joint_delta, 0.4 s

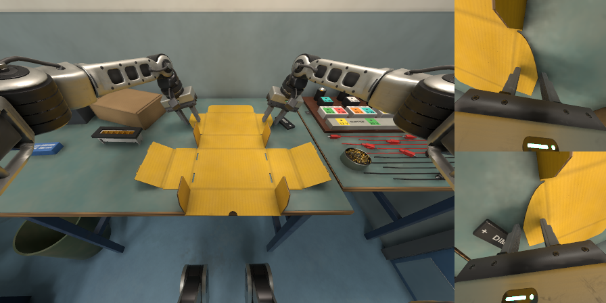R joints 89 27 -97 52 -74 72 -156, 616 -180 22, 11 28 -95, 1 96 28, 40. L joints 92 20 -103 48 -68 69 -155, 620 129 22, 10 -28 -95, 1 96 -28, 40. Torso joints 302. Base. Head -1 47. Camera 120 -1 374, 68 -1 -73, -2 -100 0

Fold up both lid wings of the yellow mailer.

R516485510497542503508500 L509489530497526509508500 T502 B500500500
